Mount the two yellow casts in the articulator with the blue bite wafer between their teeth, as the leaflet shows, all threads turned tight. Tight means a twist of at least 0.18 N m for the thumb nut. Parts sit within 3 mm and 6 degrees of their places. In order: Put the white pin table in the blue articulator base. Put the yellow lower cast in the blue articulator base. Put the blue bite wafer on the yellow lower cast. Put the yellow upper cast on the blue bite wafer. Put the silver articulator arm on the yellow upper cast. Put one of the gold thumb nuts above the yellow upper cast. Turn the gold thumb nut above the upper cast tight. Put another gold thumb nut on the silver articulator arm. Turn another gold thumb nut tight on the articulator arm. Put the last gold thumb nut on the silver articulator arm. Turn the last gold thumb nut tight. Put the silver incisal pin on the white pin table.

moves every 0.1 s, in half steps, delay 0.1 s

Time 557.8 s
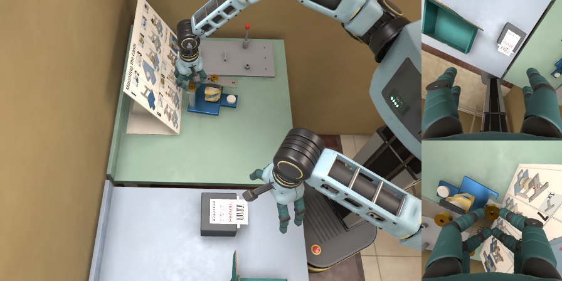C561 R486748441500600500406500467019t519483631i519519631m481506627r481494627e547645446 L539688317500600500456500590111t519566631i519434631m481434631r481566631e607643284

hold
R502496499500498500500t500506498i500491497m500498499r500502499
R502496499500496500500t500499500i500499500m500499500r500499500
R502496499500490500500t500498500i500502500m500502500r500498500
R501498498500484500500t500496500i500504500m500504500r500496500
R501498498500480500500t500495500i500506500m500510502r500491502
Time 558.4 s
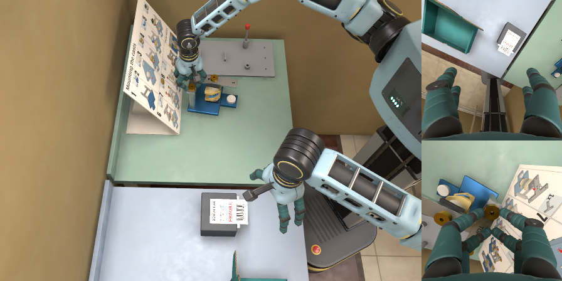C561 R486748441500600500408500462024t519480631i519521631m481508627r481492627e547646446 L539688317500600500456500590111t519566631i519434631m481434631r481566631e607643284

R501498498500480500500t500495500m500512503r500488503
Rt500498500i500502500m500512503r500489503
Rr500491503
Ri500499500m500506502
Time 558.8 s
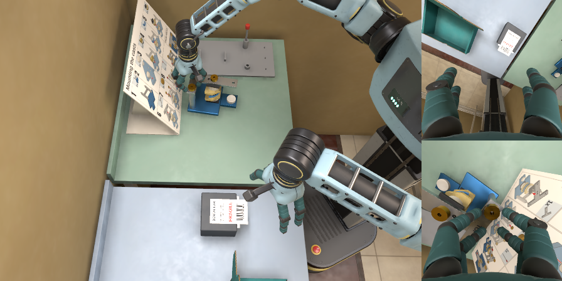C561 R486748441500600500411500454032t519476631i519525631m481520630r481480630e547646446 L539688317500600500456500590111t519566631i519434631m481434631r481566631e607643284

hold
Rr500498500
hold
Rr500499500
Rt500505500i500494500m500495500r500505500
R504498499500502500500r500505500
R504498499500506500500m500495500
